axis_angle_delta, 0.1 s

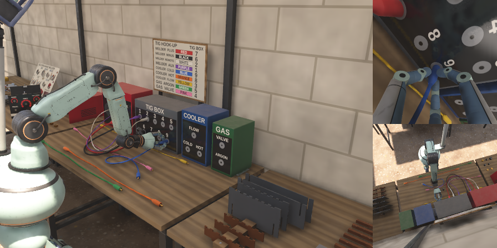R 638 -68 66, 96 -2 -29, 13 -87 48, 17, tips 0 -17 146, 11 7 145, -16 10 147. Base. Camera -529 -1393 782, 68 66 -33, 70 -71 1

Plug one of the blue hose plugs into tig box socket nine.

position: 0.1 0.0 -0.1; rotation: 0.22 0.25 0.94 0.1; gripper: 3.5; thumb: 0.0 -0.9 0.1; index: 1.2 0.7 0.1; middle: -0.8 0.4 0.0
base: 0.0 0.0 0.0
